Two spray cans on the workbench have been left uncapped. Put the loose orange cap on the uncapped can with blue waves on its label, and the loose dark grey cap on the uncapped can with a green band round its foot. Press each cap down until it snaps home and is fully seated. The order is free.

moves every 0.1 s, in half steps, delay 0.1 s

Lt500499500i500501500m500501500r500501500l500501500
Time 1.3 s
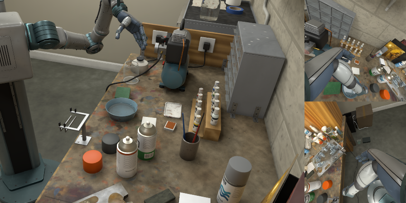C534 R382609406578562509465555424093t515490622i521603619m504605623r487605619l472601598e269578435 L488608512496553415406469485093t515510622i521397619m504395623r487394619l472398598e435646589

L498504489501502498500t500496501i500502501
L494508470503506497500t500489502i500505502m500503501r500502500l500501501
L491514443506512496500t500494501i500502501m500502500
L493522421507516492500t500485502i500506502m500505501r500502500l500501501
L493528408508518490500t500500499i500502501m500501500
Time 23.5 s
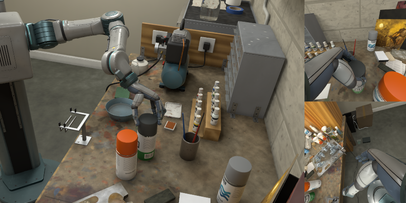C534 R383609406578562509465555424093t515490622i521603619m504605623r487605619l472601598e269578435 L509645433508584446401500486057t521489623i521418623m503416623r487420619l473422607e467603542

L500484500
hold
L500496500
hold
hold
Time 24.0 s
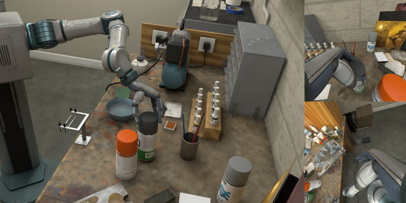C534 R383609406578562509465555424093t515490622i521603619m504605623r487605619l472601598e269578435 L509642433508584446401500486057t521489623i521418623m503416623r487421619l473422607e467602542

hold
L499504502
L499508502
L499510502t501452481r501507500
L500510500t500460488i500523497m501513498r501505500
L500508500t500486498i500508500m500504499r500502500
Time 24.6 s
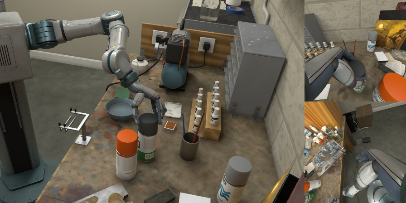C534 R383609406578562509465555424093t515490622i521603619m504605623r487605619l472601598e269578435 L509644433508583445401500486057t521489623i521417623m503416623r487421619l473422607e467602542

Lt500501500i500499500m500499500r500499500l500499500
Lt499503500i499497500m500497500r500496500l500497499
Lt499504499i499495500m500495500r500494500l500494499
Lt496510499i500490499m500489500r500489500l500491498
Lt494509498i500490498m501493500l500491497
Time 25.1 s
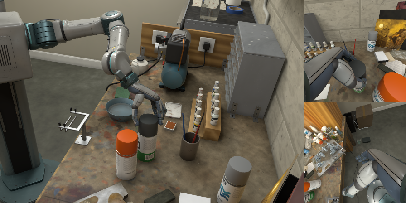C534 R382609406578562509465555424093t515490622i521603619m504605623r487605619l472601598e269578435 L509645433508583445401500486065t522493623i521413623m503413623r487417619l473419607e467602542

Lt495503499i500495499m501499500l500492497
L497496501t497504500i500495499m501496500r501492500l499490496
L496482505t499504500m500495500r501493500
L495464509t499504500i500497499r500493500l499494497
L484444520e498506523
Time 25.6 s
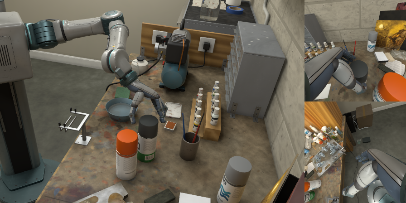C534 R383609406578562509465555424093t515490622i521603619m504605623r487605619l472601598e269578435 L509642433508583445401500486086t516503622i521403621m504403623r488403620l472404602e467602542

L471432532r500498500e497508533
L457430542
L447434547
L442446549
L442460549
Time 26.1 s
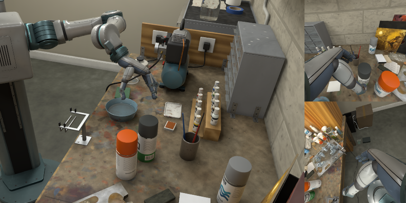C534 R382609406578562509465555424093t515490622i521603619m504605623r487605619l472601598e269578435 L500626442508583445401500486087t515504622i521402621m504401623r488400620l471402601e466604551

L451476540
L465488526
L483496513
hold
hold
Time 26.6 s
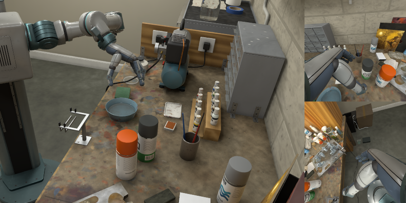C534 R382609406578562509465555424093t515490622i521603619m504605623r487605619l472601598e269578435 L489620451508583445401500486087t515504622i521402621m504401623r488400620l471402601e464607557

hold
hold
hold
hold
hold
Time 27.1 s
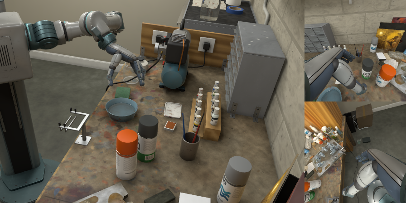C534 R382609406578562509465555424093t515490622i521603619m504605623r487605619l472601598e269578435 L489620451507583445401500486087t515504622i521402621m504401623r488400620l471402601e464607557

hold
hold
hold
hold
hold
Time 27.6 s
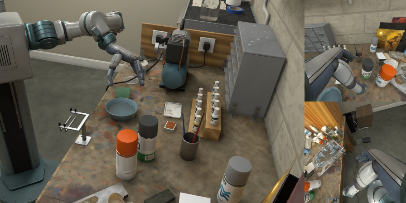C534 R382609406578562509465555424093t515490622i521603619m504605623r487605619l472601598e269578435 L489620451507583445401500486087t515504622i521402621m504401623r488400620l471402601e464607557

done
